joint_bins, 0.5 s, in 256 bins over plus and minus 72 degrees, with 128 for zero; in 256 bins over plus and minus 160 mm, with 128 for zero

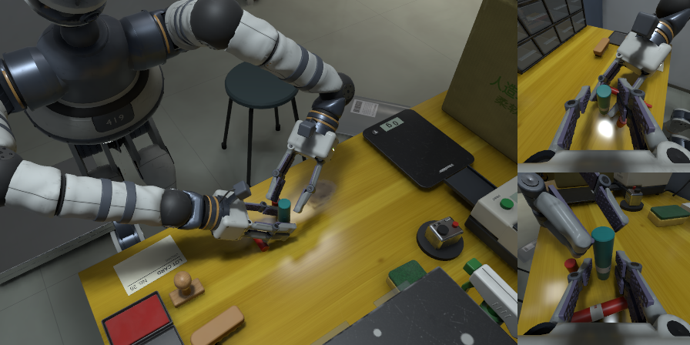R joints 126 4 56 86 -39 0 146, 486 189 790, 25 82 -52, 96 -29 0, 38. L joints 148 -11 -45 105 97 -94 34, 483 208 852, 38 -74 -56, -89 -45 0, 45. Torso joints 370. Camera 892 -90 1516, -56 33 -76, 52 85 -3

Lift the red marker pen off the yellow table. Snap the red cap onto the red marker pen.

156 128 110 155 149 152 135 88 135 134 121 131 118 122 126 95 128
